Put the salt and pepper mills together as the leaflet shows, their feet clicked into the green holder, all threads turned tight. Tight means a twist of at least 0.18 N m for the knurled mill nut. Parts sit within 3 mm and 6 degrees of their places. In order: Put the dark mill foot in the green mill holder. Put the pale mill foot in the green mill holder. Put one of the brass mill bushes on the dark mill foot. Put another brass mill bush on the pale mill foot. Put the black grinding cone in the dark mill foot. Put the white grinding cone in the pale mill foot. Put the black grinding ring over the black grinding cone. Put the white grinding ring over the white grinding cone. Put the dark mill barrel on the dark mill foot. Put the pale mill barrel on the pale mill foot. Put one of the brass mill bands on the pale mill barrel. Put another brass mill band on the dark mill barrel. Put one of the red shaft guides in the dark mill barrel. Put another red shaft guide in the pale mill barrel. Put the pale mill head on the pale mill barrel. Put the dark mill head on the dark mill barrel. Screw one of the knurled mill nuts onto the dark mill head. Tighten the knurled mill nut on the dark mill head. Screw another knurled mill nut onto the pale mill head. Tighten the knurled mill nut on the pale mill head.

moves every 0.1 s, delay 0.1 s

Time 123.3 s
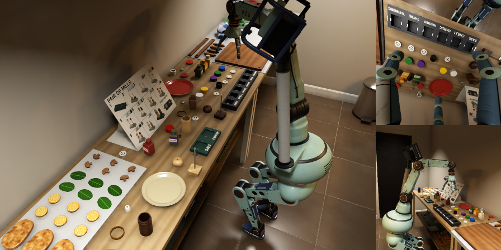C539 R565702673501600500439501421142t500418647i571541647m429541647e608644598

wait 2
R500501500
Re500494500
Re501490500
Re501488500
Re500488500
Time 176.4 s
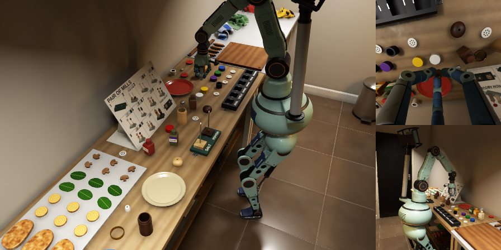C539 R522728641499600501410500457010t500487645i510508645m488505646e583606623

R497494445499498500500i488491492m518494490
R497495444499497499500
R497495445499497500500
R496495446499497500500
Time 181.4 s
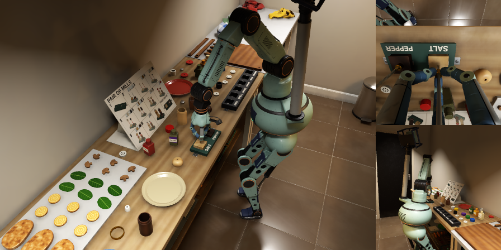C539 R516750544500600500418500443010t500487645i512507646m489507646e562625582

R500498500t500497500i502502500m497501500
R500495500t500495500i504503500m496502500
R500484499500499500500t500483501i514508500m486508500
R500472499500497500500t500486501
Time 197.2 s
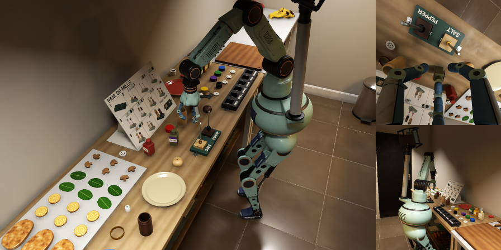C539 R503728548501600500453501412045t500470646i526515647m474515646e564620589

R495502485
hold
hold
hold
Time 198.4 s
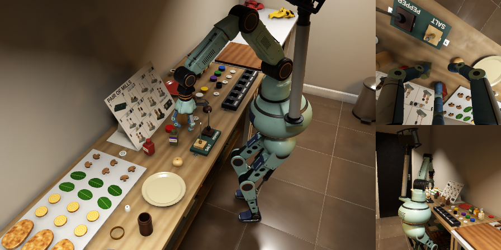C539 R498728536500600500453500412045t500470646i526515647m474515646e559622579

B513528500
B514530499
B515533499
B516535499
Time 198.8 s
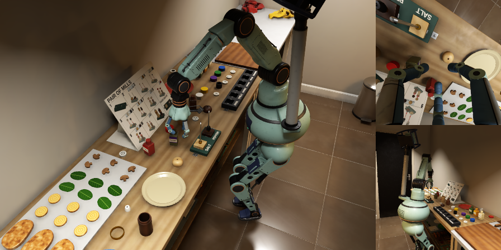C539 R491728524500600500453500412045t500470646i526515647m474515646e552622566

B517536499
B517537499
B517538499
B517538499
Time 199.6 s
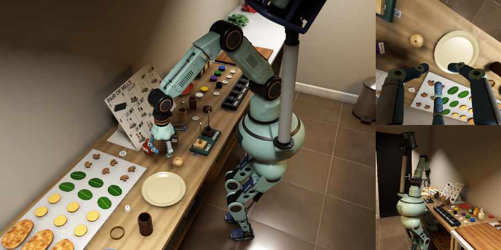C539 R474728493500600500452500412045t500470646i526515647m474515646e536622535

R501500500 B514531499
B513528499
B512525499
B510523499
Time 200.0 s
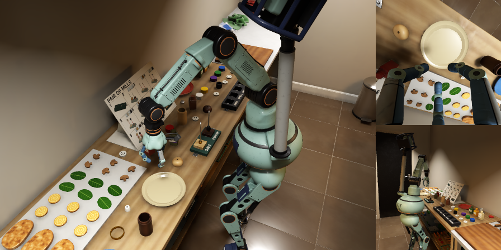C539 R468728480500600500452500412045t500470646i526515647m474515646e529622522

B509519500
B507515500
B505510500
B503506499
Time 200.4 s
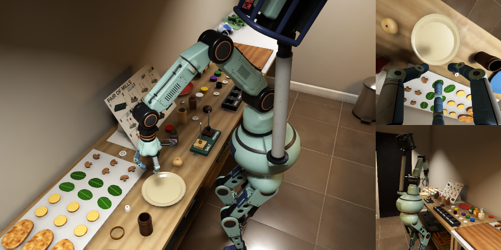C539 R464729473500600500452500412045t500470646i526515647m474515646e526622516

hold
hold
hold
hold
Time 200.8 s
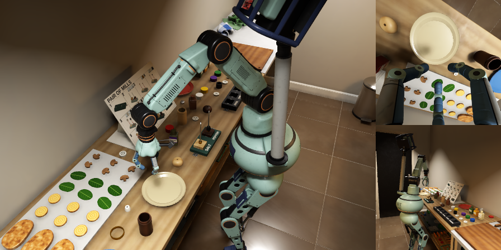C539 R464728473500600500452500412045t500470646i526515647m474515646e526622515

hold
hold
R492505493500496500500
R482511485500492500500
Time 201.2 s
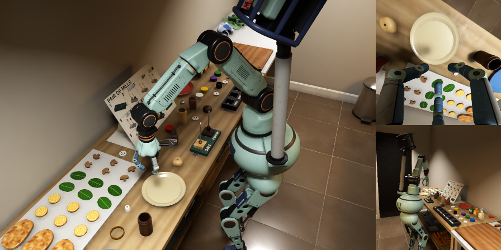C539 R463729472500600500454500411045t500470646i526515647m474515646e524623514

R474518478500488500500
R469520475500485500500
R468521474500484501500
R469522473500485501500
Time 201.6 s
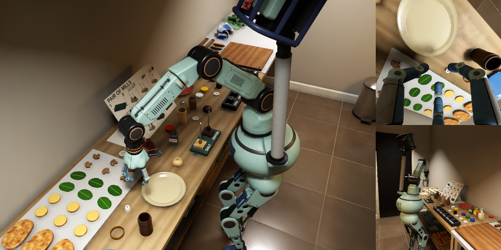C539 R450737462501600500473500404045t500470646i526515647m474515646e514637506

R470526474500484501500
R473529477499485501500
R482528485499488501500
R491523493500491501500
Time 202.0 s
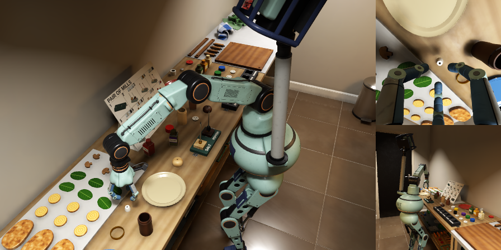C539 R439749452501600500494500400045t500470646i526515647m474515646e506656498

R497513498
hold
R500500500499500500500
hold
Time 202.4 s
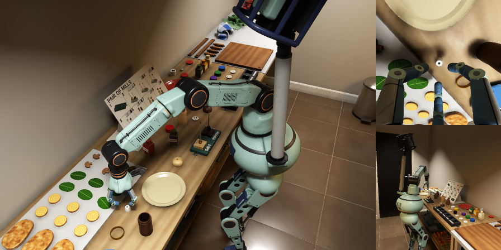C539 R438752452500600500499500400045t500470646i526515647m474515646e505659497

R500500500500500500500
hold
R501501500t500504501i495497500m503498501
R503509500
R504518501t500505500m504498500
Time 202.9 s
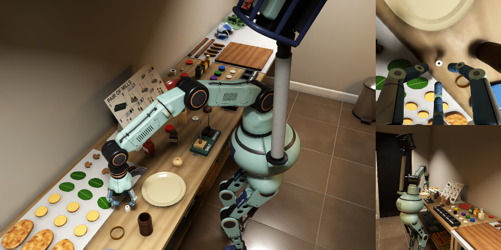C539 R438753452500600500499500400041t500471647i525514647m475514647e505659497

R503524500t500506500i495497500m505497500
R501525500t500506500i495497500m505497500
R500521500t500506500i495497500m505498500
R500514501t500506500i495497500m505497500
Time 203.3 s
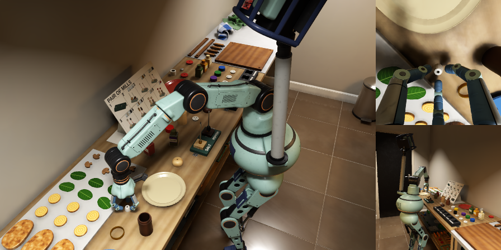C539 R439763452500600500499500400029t500478647i519511647m480511647e504664496

R500508500t500506500i495497500m505497500
Rt500505500i495497500m505497500
Rt500502499i498499499m502499499
Rt500505497i494496496m506497496
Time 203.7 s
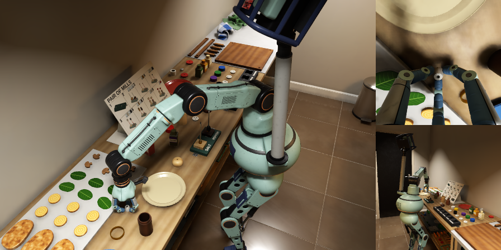C539 R439765452500600500499500400021t500482648i516509648m483510648e503665496

Rt500508495i490494494m510495494
Rt500510496i488494494m511494494
Rm510494495
Ri490494495
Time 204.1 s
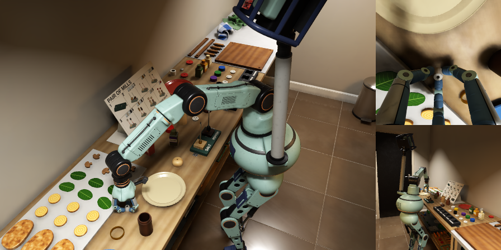C539 R439765452500600500499500400019t500482646i515508646m485509646e503665496

hold
R500501499500501500500
R500489499500505500500
R501473500499510500500
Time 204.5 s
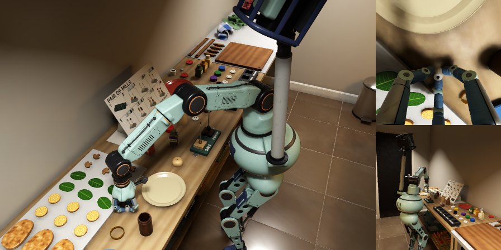C539 R439765452500600501497501400019t500483647i514509646m485509646e504664496

R506458502499515500500
R512452505500518500500
R524456510500519500500
R534464515500519499500
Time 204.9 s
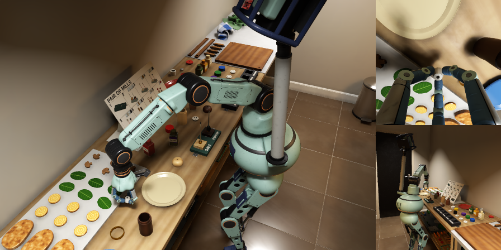C539 R443747453499600500473500404019t500483647i514509646m485509646e510646500

R542473519501520499500
R545480519501519499500
R538486515500515499500
R527490512500511499500
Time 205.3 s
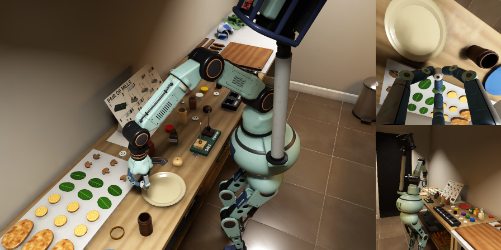C539 R461735461499600500447500415019t500483647i514509646m485509646e522628508

R514495507500506499500
Rt500509496i490493495m509493496
hold
hold
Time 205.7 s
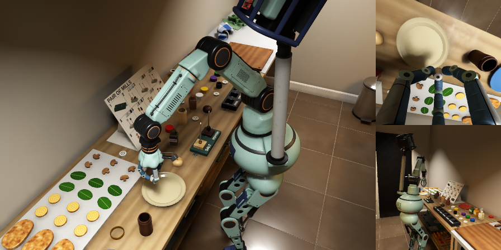C539 R467734464500600500441500419019t500483647i514509646m484509646e524625509

hold
B499498500
B498494500
B496490500
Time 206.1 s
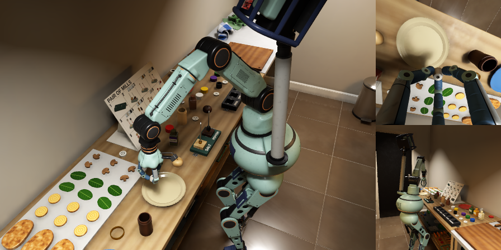C539 R467734464500600500441500419019t500483647i514508646m484509646e525625510

B494486500
B493482500
B492478500
B490476499
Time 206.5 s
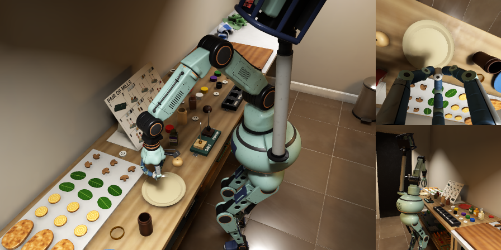C539 R470734471500600500441500419019t500483647i514508646m484509646e528625518

B489472499
Ri491493495 B488470500
B487467500
B487466500
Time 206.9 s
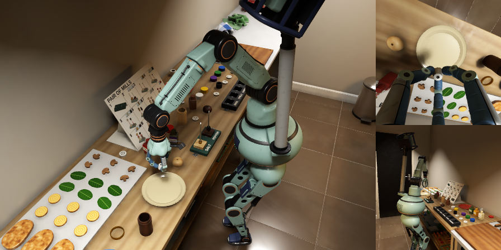C539 R475734483500600500441500419019t500483647i514508646m484509646e534625531

B487465499
B486464499
B485463500
B485463500
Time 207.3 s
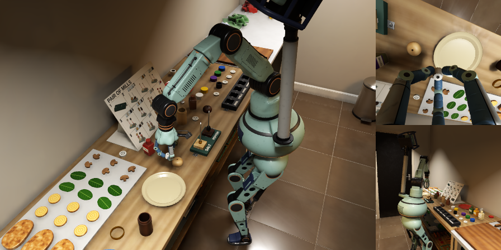C539 R482734499500600500441500419019t500483647i514508646m484509646e541625547

B485462499
B485463499
B486465500
B487466500
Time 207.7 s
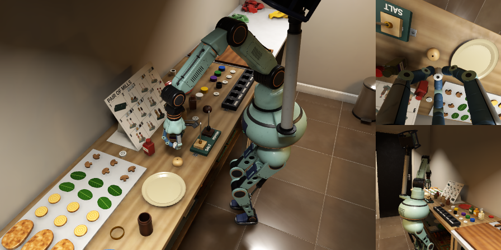C539 R489734516500600500441500420019t500483647i514508646m484509646e548625562

Ri492492495 B488467500
R500500500 B488470500
B489473499
B490476499
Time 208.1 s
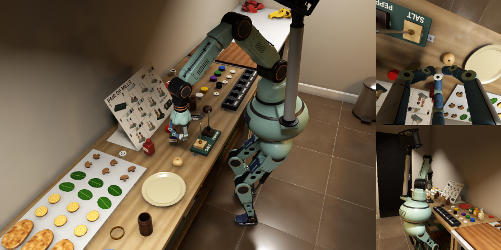C539 R495734529500600500441500420019t500483647i515508646m484509646e554625576

B492480500
B494483500
B495487500
B496491500
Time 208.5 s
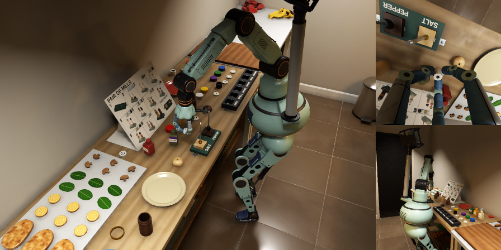C539 R499734538500600500441500420019t500482647i515508646m485509646e557625583

B498495500
hold
hold
hold
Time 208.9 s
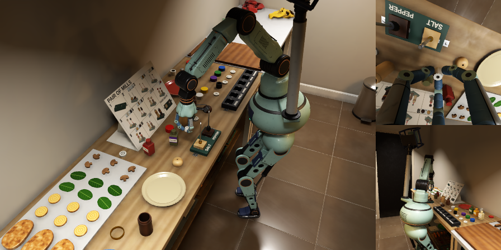C539 R500734539500600500441500420019t500482647i515508646m485509646e558625584

hold
hold
hold
hold
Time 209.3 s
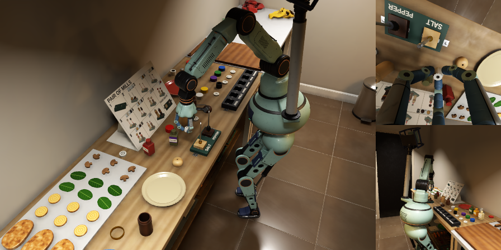C539 R500734539500600500441500420019t500482647i515508646m485509646e558625584

R504487501500505500500
R510475503500511500500t500510495i491494496m509493495
R524471507500516500500
R535475510500518500500
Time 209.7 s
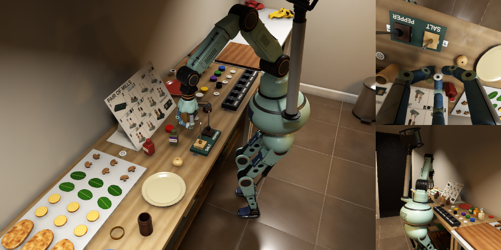C539 R505725541500600500429500429019t500483646i515508646m485509646e564619588

R533487510500516500500
R523500507500512499500
R511504503501506499500
hold
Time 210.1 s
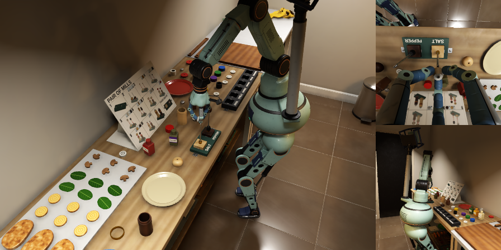C539 R515723544500600500418500443019t500483646i515508647m484509646e571614592

R501500500500500499500
R500500500
hold
hold
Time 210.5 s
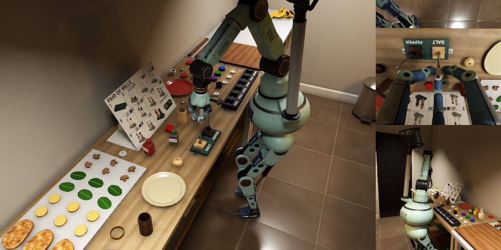C539 R515723544500600500418500443019t500483646i515508647m484509646e570614592

hold
R501500499
R502501497
R502503498500500501500
R501504499
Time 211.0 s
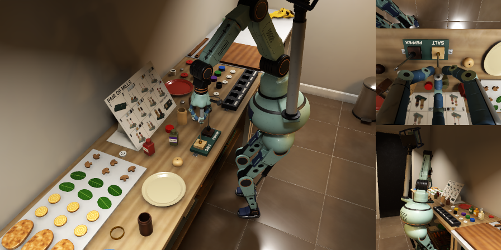C539 R516724543500600500418500443019t500483646i515508647m484509646e571614592

R500504500
R500504500
R500504500
R500504500
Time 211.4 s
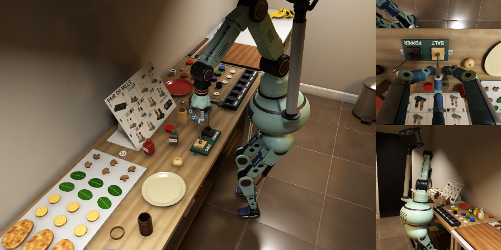C539 R516725543500600500418500443019t500483646i515508647m484509646e570614591

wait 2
R500500500
Ri491492495
R500502500
R500509500
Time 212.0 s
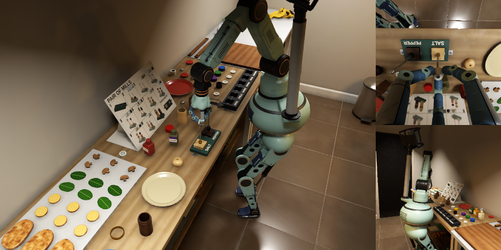C539 R516726543500600500418500443019t500483646i515508647m485509646e570615591

R500518500
R500526500
R499532500
R500535500
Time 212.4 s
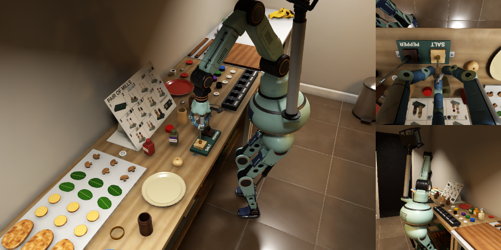C539 R516737543500600500418500443019t500483646i515508647m485509646e565619587

R500533500
R500526500
R500519500
R500511500
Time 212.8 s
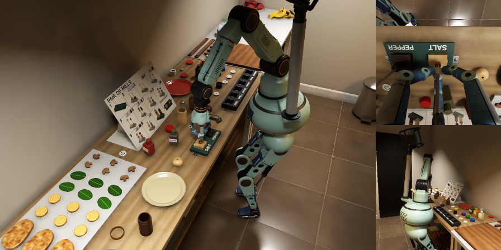C539 R516749543500600500418500443019t500483646i515508647m485509646e560624583

hold
hold
hold
R500499500t500505498i495497498m504496498
R500498500t500499500i499500500m501500500
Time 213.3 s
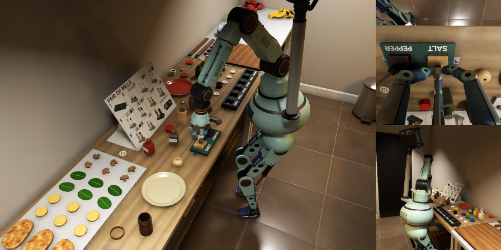C539 R516750543500600500418500443019t500482646i515508647m485509646e560624583

R500498500t500498500i502501500m498501500
R500495500t500496500i504502500m496502500
R500484500t500490500i510506500m491505500
R501471500t500480500i517510500m483510500
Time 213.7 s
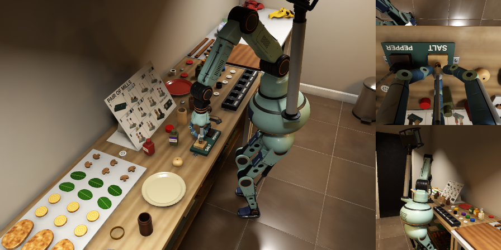C539 R516746543500600500418500443028t500477647i519510647m481511646e562622584

R501459500t500484500m486508500
R500451502i509506500
R500449509t500498500
R502455519
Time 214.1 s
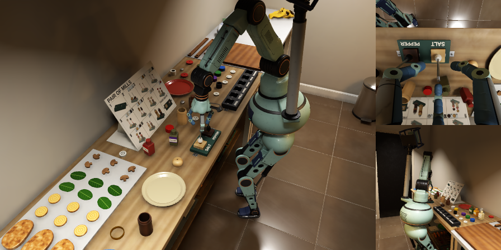C539 R516726545499600500418499443059t500462647i532519647m467519647e570614592

R503471534
R504489546
R505501552
R506507553
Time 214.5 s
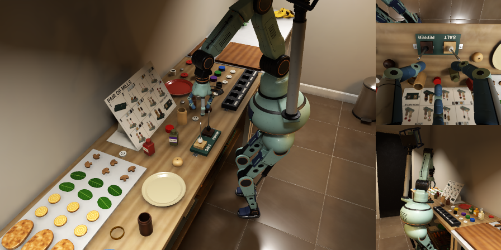C539 R518719563499600499418499443060t500462647i532519647m467519647e578608603

R506509553
R507509553
R508509552
R509509551
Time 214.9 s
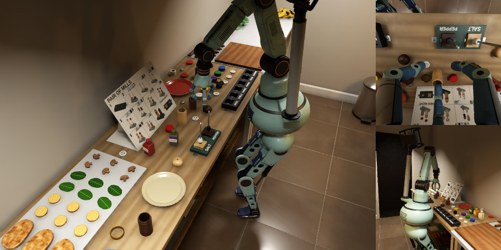C539 R521723586500600499418499443060t500462647i532519647m467519647e583605611

R509509553
R510509553
R512509552
R512509551
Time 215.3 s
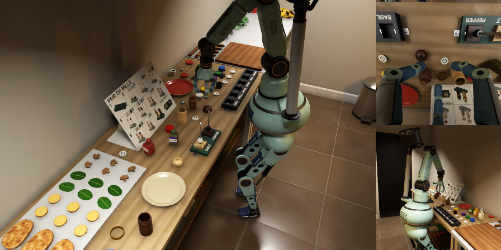C539 R526727609500600499418499443060t500462647i532519647m467519647e587603617

R513509552
R514509552
R515509552
R516509551
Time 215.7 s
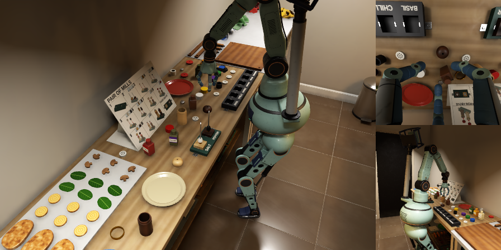C539 R532731632500600499418499443060t500462647i532519647m467519647e588603621

R516509550
R517509551
R517509551
R519510551502501500500
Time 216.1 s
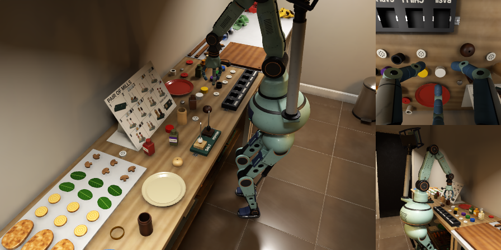C539 R539735653500600499418499443060t500462647i532519647m467519647e586604627

R520509550
R520510549
R520514549
R518519545
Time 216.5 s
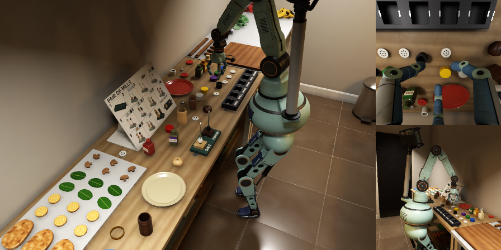C539 R548740675499600499417499444060t500462647i532519647m467519647e582607637

R513522531
R506522517
R501514506
hold
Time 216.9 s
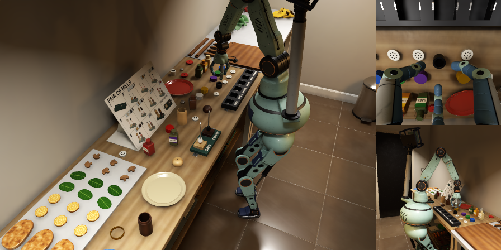C539 R551748684500600500417500444060t500462647i532519647m467519647e578611647

hold
hold
R499510498t500506500i495497500m504498500
R498520497
